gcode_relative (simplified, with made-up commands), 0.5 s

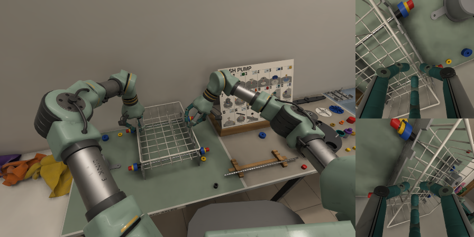R 594 95 1012, -10 49 -86, -17 85 50, 25, tips 0 -21 147, 18 10 147, -18 10 146. L 583 340 1012, 0 0 -100, -19 98 0, 26, tips 0 21 147, 18 -11 147, -18 -10 147. Base. Camera 42 176 1571, 72 -3 -69, -6 -100 -2

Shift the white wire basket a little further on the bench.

T1 G91 G1 X-0.5 Y0.7 Z-2.2 A-0.2 B0.1 C0.2 S25.9
T2 G91 G1 X-0.3 Y0.2 Z-1.4 A0.0 B0.0 C0.0 S25.9
